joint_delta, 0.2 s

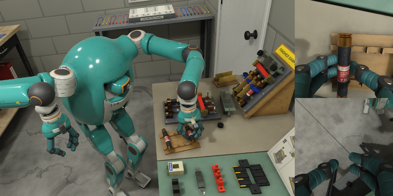R joints 105 121 -65 125 116 -95 -60, 331 -405 172, 0 0 -100, -5 100 0, 17, tips 0 -17 145, 12 16 146, -12 16 147. L joints 108 33 -70 76 84 -94 117, 557 14 30, 3 5 -100, -62 -78 -6, 14, tips 0 15 145, 12 -16 146, -12 -16 146. Torso joints 408. Base. Camera 964 -596 772, -59 56 -59, 74 66 -11

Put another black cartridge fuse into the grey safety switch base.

R500500500500500500500499t500501500i500499500m500499500 L515528515545514478451486t500490496i500507497m500507498 B500500500
